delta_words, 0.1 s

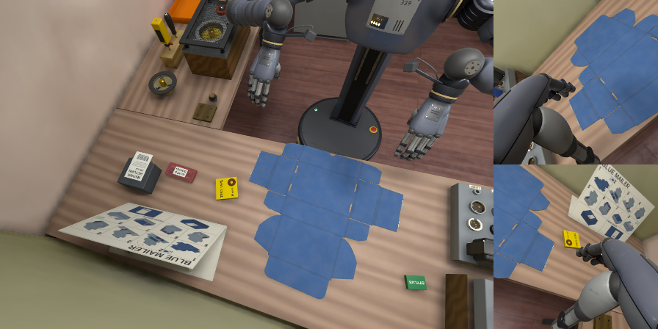R 1 663 546, 0 100 0, -47 0 -89, 96, tips 15 -12 123, 21 106 124, 4 106 125, -13 107 122, -28 104 102. L 397 695 361, 0 100 0, 46 0 89, 96, tips 15 12 123, 21 -106 124, 4 -106 125, -13 -107 122, -28 -104 102. Base. Camera 929, -10 91 39, 99 11 0

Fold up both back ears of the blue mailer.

R away 1 tipaway 0 L left 1 away 1 tipaway 0 B500500514
